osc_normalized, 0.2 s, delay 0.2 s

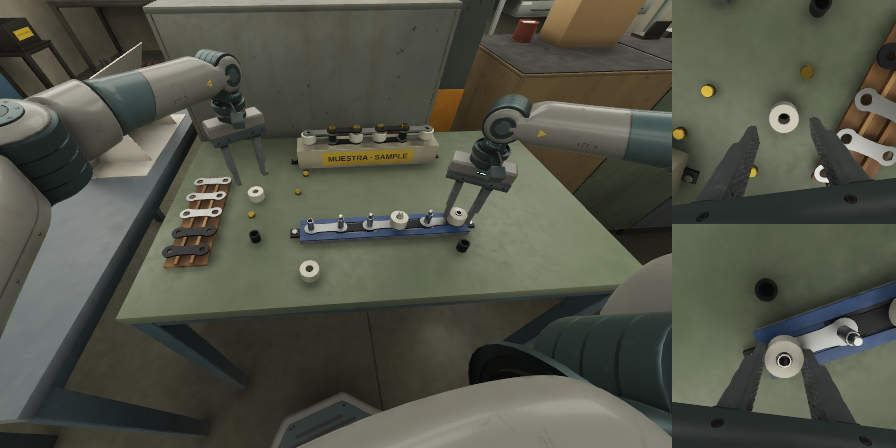R 446 -491 41, 0 0 -100, 71 71 0, 43. L 745 -14 85, 0 0 -100, -26 97 0, 63. Camera 129 -31 534, 61 -23 -75, -36 -93 0

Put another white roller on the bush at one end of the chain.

[0.003, 0.003, 0.003, 0.000, 0.000, 0.000, 0.14, 0.000, 0.000, 0.000, 0.000, 0.000, 0.000, 0.02]
